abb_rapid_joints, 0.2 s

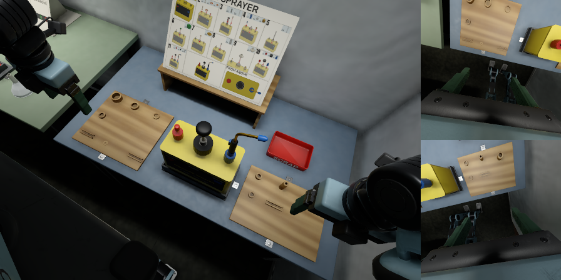R joints 131 75 -80 118 106 -110 42, 389 -379 344, -2 0 -100, 7 -100 0, 90. L joints 131 56 -78 131 -67 103 -97, 349 226 340, -1 1 -100, 7 -100 -1, 90. Torso joints 409. Base. Camera 222 -203 769, 43 19 -88, 49 -87 6
T_ROB_R: MoveAbsJ [131.2,75.0,-80.5,118.2,105.8,-109.7,42.5], vmax, fine, tool0;
T_ROB_R: g_MoveTo 90.1;
T_ROB_L: MoveAbsJ [131.1,55.9,-77.8,131.1,-66.9,102.8,-97.5], vmax, fine, tool0;
T_ROB_L: g_MoveTo 90.3;
Set_torso [409.0];
Set_base [0.0,0.0,0.0];

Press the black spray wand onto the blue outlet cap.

Stop;
